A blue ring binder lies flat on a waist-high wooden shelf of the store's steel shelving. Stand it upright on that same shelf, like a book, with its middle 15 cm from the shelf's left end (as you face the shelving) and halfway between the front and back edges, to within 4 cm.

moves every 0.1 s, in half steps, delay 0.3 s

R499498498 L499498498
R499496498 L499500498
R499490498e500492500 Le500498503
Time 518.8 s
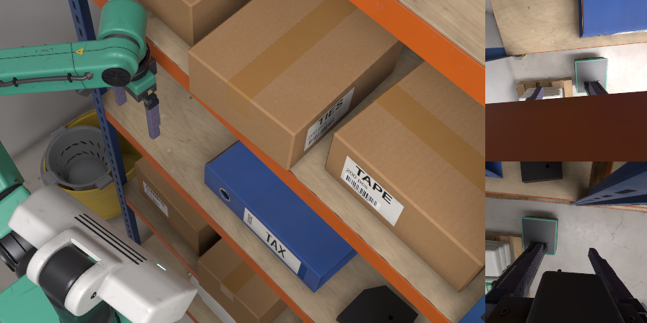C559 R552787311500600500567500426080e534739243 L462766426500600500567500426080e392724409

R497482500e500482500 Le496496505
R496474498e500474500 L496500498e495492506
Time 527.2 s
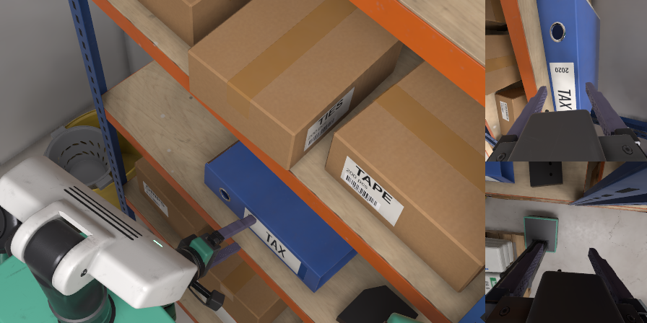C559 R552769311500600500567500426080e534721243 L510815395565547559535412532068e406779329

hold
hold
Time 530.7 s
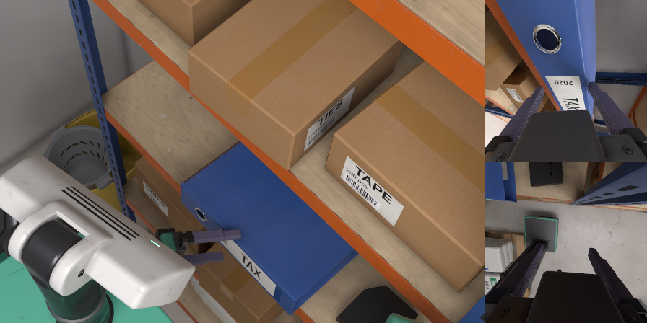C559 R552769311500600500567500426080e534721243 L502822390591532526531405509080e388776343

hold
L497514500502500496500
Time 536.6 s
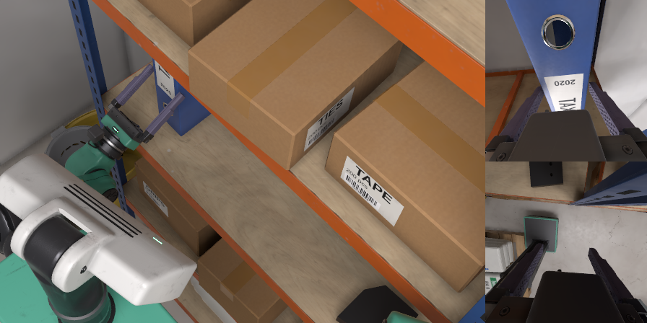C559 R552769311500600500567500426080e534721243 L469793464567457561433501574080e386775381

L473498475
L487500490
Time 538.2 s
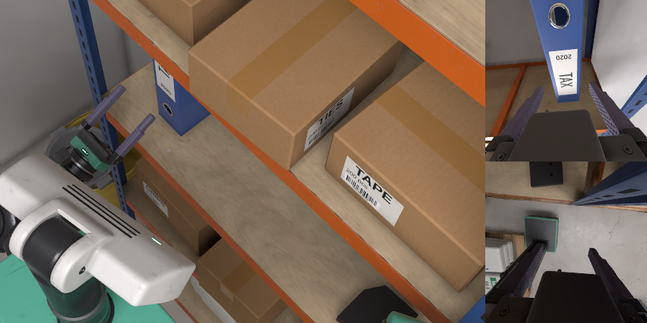C559 R552769311500600500567500426080e534721243 L458793454567457561433501574080e380770376

done
